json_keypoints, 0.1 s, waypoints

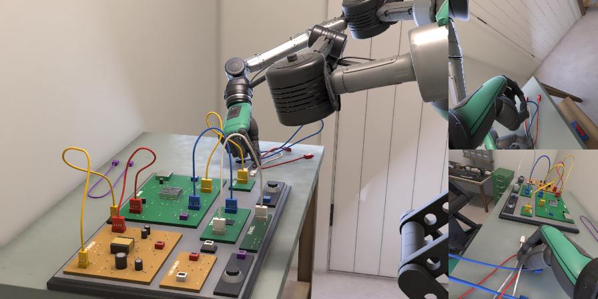R 468 -185 17, -42 7 -91, 18 98 0, 0, tips 13 39 124, 17 47 124, 6 45 63, -11 43 56, -22 42 51. L 352 -250 106, 26 -1 -97, 4 100 0, 0, tips 18 -40 107, 20 -52 108, 7 -44 64, -10 -42 57, -22 -41 51. Base. Camera 185 1162 514, 24 -91 -32, -97 -26 0
{"right": {"points": [517.7, -194.0, 125.6, 466.0, -195.3, 16.9, 469.6, -175.6, 16.8], "thumb": [13.0, 38.5, 124.4], "index": [17.4, 46.8, 124.1], "middle": [6.4, 45.0, 63.0], "ring": [-10.6, 43.3, 55.8], "little": [-22.0, 42.1, 50.6]}, "left": {"points": [321.1, -249.3, 222.4, 352.3, -240.4, 106.5, 351.5, -260.4, 106.4], "thumb": [17.6, -39.8, 107.1], "index": [19.6, -52.1, 107.9], "middle": [6.5, -44.4, 63.6], "ring": [-10.1, -42.4, 56.5], "little": [-22.0, -41.4, 51.4]}, "base": [0.0, 0.0, 0.000]}

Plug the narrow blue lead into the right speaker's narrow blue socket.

{"right": {"points": [517.4, -193.8, 123.7, 465.9, -195.5, 14.9, 469.3, -175.8, 14.9], "thumb": [16.6, 53.0, 119.3], "index": [20.3, 34.0, 118.2], "middle": [6.4, 43.7, 64.6], "ring": [-10.3, 43.0, 56.0], "little": [-21.7, 42.0, 51.4]}, "left": {"points": [319.2, -240.9, 246.4, 349.2, -232.0, 130.1, 348.4, -252.0, 130.1], "thumb": [18.0, -43.8, 104.1], "index": [20.1, -49.0, 105.9], "middle": [6.5, -44.4, 65.6], "ring": [-10.2, -42.4, 57.6], "little": [-20.9, -41.5, 52.7]}, "base": [-0.4, 0.0, 0.000]}
